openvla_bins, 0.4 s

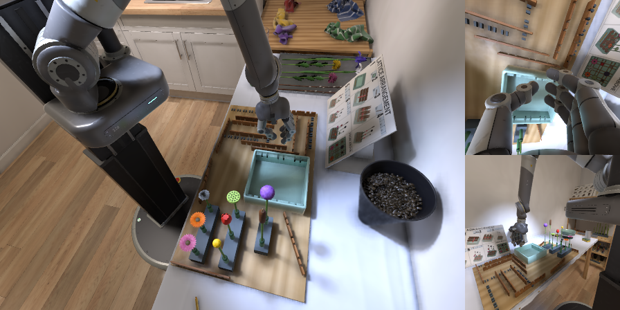R 172 -78 868, 30 59 75, 95 -16 -26, 11, tips 0 -19 175, 30 15 177, 0 15 177, -30 15 177. Base. Camera 835, -10 -59 -80

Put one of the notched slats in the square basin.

174 92 178 133 147 145 20 128 126 130 128 130 129 128 130 129 128 130 129 128 128 128
